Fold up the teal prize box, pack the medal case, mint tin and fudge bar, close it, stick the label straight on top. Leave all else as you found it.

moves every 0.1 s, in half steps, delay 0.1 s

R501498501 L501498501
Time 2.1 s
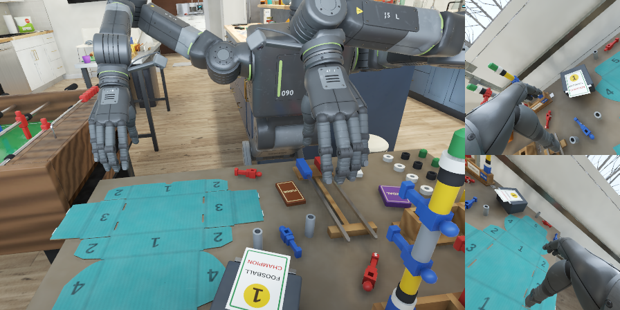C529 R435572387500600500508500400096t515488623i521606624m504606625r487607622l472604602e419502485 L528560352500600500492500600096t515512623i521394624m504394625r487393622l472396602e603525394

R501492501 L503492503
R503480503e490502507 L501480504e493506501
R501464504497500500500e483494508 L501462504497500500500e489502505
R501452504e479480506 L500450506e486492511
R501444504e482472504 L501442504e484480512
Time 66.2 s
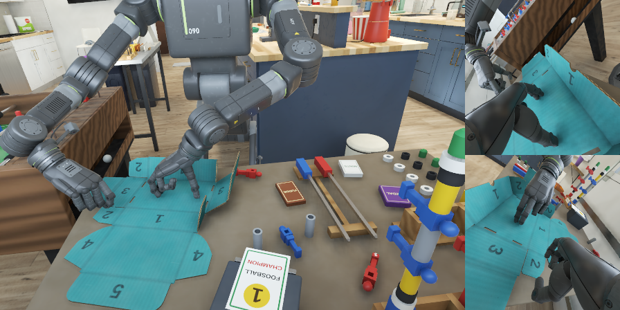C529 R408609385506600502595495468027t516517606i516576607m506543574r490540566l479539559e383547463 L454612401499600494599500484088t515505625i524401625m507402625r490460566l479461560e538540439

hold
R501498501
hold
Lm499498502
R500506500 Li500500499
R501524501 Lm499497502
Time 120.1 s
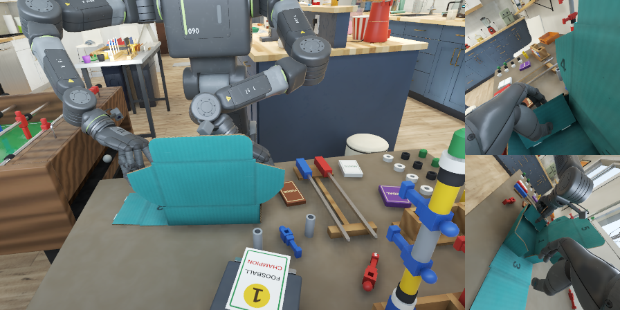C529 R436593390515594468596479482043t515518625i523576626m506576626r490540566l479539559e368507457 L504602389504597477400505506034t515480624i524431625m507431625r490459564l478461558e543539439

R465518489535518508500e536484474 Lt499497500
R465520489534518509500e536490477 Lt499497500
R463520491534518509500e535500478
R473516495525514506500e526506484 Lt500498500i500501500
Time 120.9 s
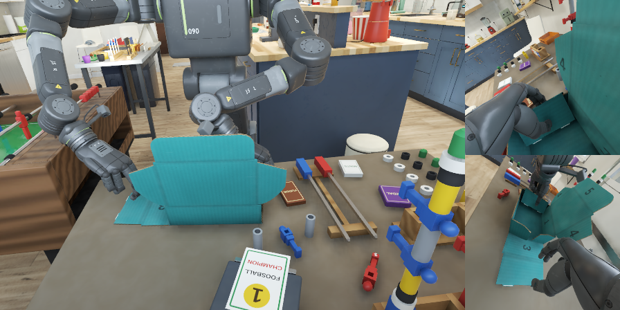C529 R426600389506600498592494462044t515517625i523576626m506576626r490540566l479539559e378504451 L504602389504597477400505506028t515475624i524432626m507432625r490459564l479461557e543539439

Ri500501500 Lm500502500l500499499
Rt500496501i500506501m500495497 Lt500497500
Rt500487501i497515501m499479485
Rt500478500i495522500m499472469
Rt500476498i493520498m500476457
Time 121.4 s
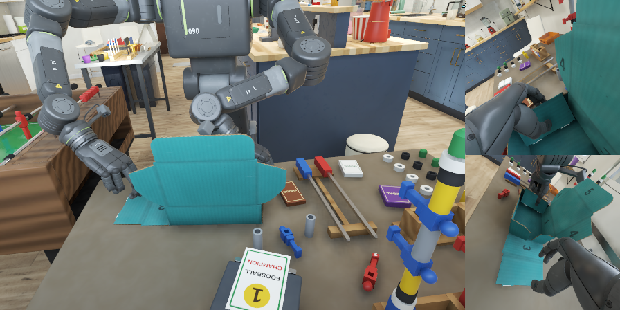C529 R426599389506600498592494462048t515512625i523583627m506567620r490540566l479539559e378503451 L504602389504597477400505506027t515475624i524432625m507433625r490459562l479460556e543539439

Rt500483497i494514496m501490470
Rm501496485
Ri499503499m500499494
Rm500499495
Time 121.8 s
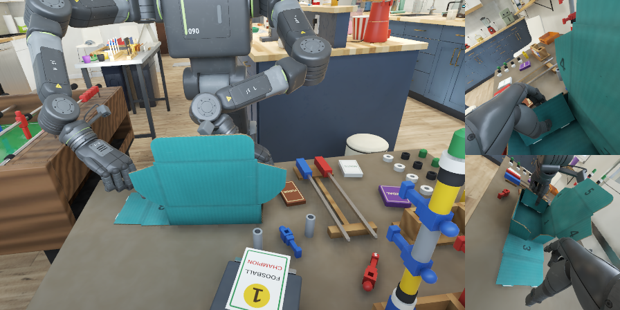C529 R426599389506600498592494462069t515489623i515602625m506544579r490540566l479539559e378503451 L504602389503597477400505506027t515475624i524432625m507433625r490459562l479460556e543539439

hold
Rt500506502i500498501 L501496501t500499499
R500500503t500512501i500492501 L501482501i500502500r500500501
R499504501t500515500i500489501e497512503 L501464501t500499500i500501500l500501501e506480492
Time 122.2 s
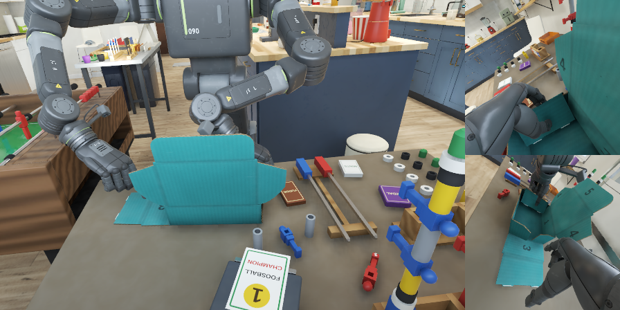C529 R426599389506600498592494462070t515489623i515604624m506543574r490540566l479539559e378503451 L504602389503597477400505506027t515475624i524432625m507433625r490459562l479460556e543539439

R497508503t500511498i500487497e494520503 L501450501t500499500m499500500r500500502
R497508503t500508494i500488491e494516505 L501446501m500499500l500500501
R498508504t500510487i500487484e496514504 L500458506500512500500r499500500
R500506503t501511485i501490486e496514504 L500470508500528500500t500502500i500498500m500497500r500500501
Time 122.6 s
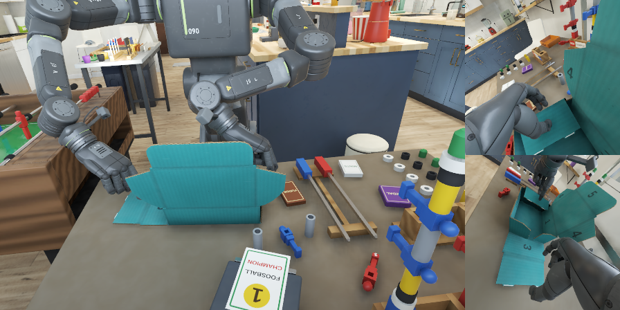C529 R425601389505600498592494462045t515505622i515587622m506543574r490540566l479539559e377506452 L504595389503597477400505506026t515474624i524433625m506433625r490459563l478461557e544535438

R498508504t500505491i500497493e496516504 L500482514501540499500t500505500i500496500m500496500
R498508504t500503495i500500499e496516504 L500484514500542497500t500505500i500495500m500495500
R497508503t500503499i500498500m500500499e496518504 L500484514500544497500t500505500i500495500m500495500
R497508503500502500500t500500499i500500499m500501500e496516504 L500486514499544499500m500497500l500500501
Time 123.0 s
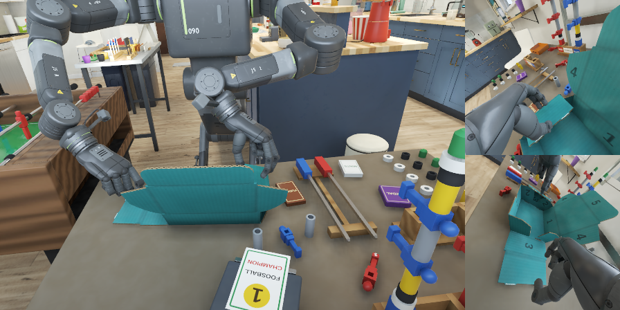C529 R425603389505600498592494462031t515515609i516579609m506543574r490540566l479539559e376508452 L504590391499597477404506528034t515478624i524429625m506429625r490459564l478460557e551532438

R497508503t500502500i500498500e496516504 L500482514500544500500t500501500r500500501
R498508504t501507499i501494499m500500498r500501498l500500498e497514503 L498484513501542499500l500500501
R498508504t501512497i502488496m500500497r500500497l500500497e500514500 L497486511501542499500r500500501l500500501
R497506503t500499499i500501499m500500501r500500501l500500501e500508503 L498488510500542497500r500500501
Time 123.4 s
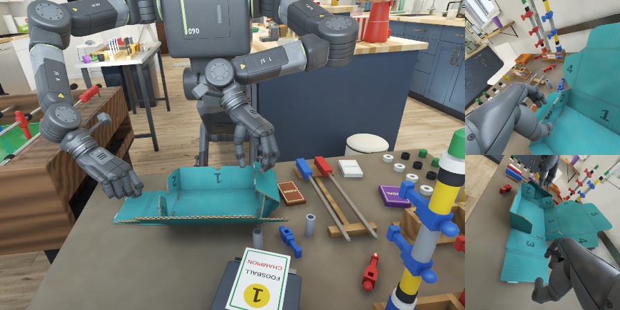C529 R424605389506600498592494461026t516518608i516575609m506544574r490540565l479539559e375511453 L503587393493597478416507555039t515480624i524426625m506426625r490459565l478460558e559528439

R497506503m500500502l500500502e500508503 L496490507499542499500
R498508504e500508503 L493494507500542500500l501501501
R498508504t500497500e501512499 L493496504503542500500
R497508503499502501500 L493498501503544500500
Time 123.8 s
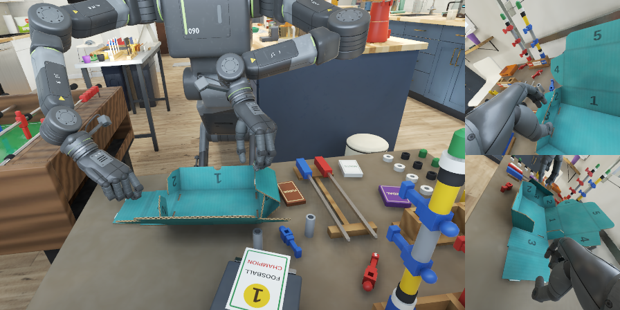C529 R424607390505600498592494461026t516518607i516576607m506544574r490540566l479539559e374513454 L502586394489598481435507576039t515480624i524426625m506426625r490460566l478460559e566524442

R497508503 L492500500501544499500
R497508503 L489502500501544499500
L489502500501542499500
L489502500503542500500e525484512
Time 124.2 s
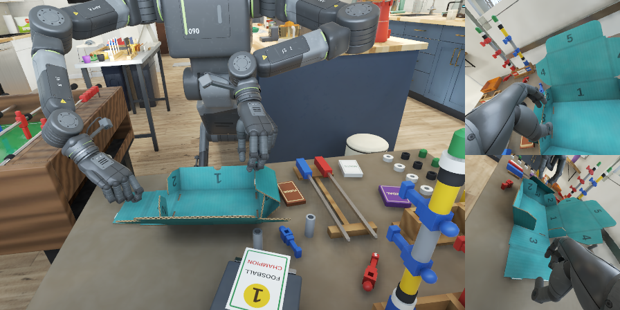C529 R423609390505600497592495461028t516517607i516576607m506544574r490540566l479539559e374514454 L500586395485598486460506591039t515480624i524426625m506426625r490460566l479461559e572522444

L489502500501542501500e525482512
L490502498501542501500e521482510
R500498503 L492504500503542500500e517484509
L490502498501542499500
